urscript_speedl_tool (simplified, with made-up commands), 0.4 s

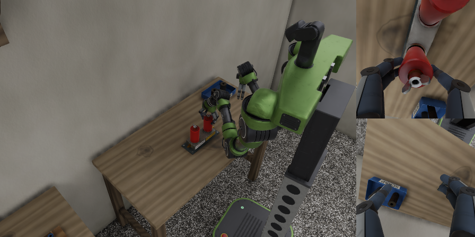R 384 1252 1500, 0 100 0, -26 0 -97, 99, tips 0 -59 145, 12 58 147, -12 57 147. L 165 1345 1341, 0 100 0, -85 0 53, 49, tips 0 34 145, 12 -32 146, -12 -31 146. Base. Camera 2304, -1 70 71, 100 2 0

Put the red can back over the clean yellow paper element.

right: speedl(in_tool([0.000, 0.000, 0.000, 0.00, 0.00, 0.00]), a=5)
right: rq_move(54)
right: set_thumb([0.000, 0.000, 0.000])
right: set_index([0.000, 0.000, 0.000])
right: set_middle([0.000, 0.000, 0.000])
left: speedl(in_tool([0.001, -0.001, 0.014, 0.00, 0.00, 0.00]), a=5)
left: rq_move(186)
left: set_thumb([0.000, 0.000, 0.000])
left: set_index([0.000, 0.000, 0.000])
left: set_middle([0.000, 0.000, 0.000])
set_base([0.000, 0.000, 0.000])
